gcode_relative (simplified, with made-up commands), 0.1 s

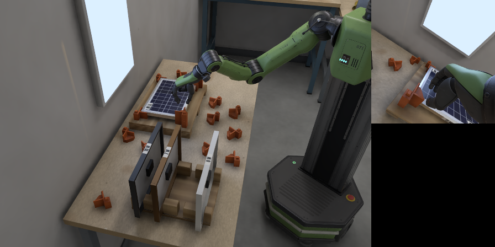R 610 -441 142, 7 1 -100, 57 -82 3, 24, tips 15 28 125, 24 66 125, 7 66 125, -10 40 62. Base. Camera 1372 427 972, -51 -57 -64, -74 67 0

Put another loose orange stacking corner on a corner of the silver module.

G91 G1 X-6.3 Y-11.9 Z3.5 A-1.0 B1.5 C-0.7 S24.1
M100 (ring) 0.0 -0.3 1.1
